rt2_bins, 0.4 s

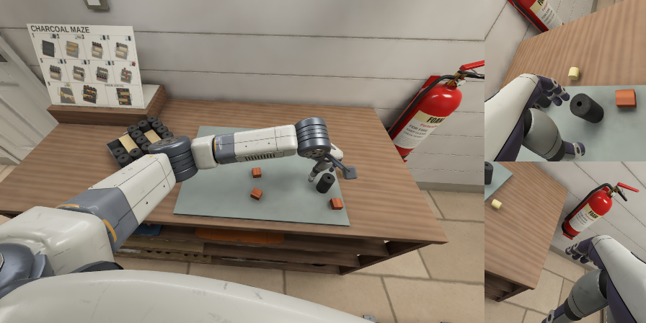R 360 -516 262, 0 0 -100, 100 0 0, 96, tips 15 -12 123, 21 106 124, 4 106 125, -13 107 122, -28 104 102. L 510 -156 105, 0 0 -100, -70 71 0, 66, tips 15 -6 125, 24 -87 126, 7 -87 125, -10 -41 66, -21 -39 59. Base. Head 12 52. Camera 124 16 600, 60 13 -79, 21 -98 0

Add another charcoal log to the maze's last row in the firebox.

0 128 128 128 128 128 128 0 128 128 128 128 128 128 128 128 128 128 128 128 128 128 128 129 110 128 128 128 128 78 128 128 128 128 128 128 128 128 128 128 128 128 128 128 128 128 128 128 128 128
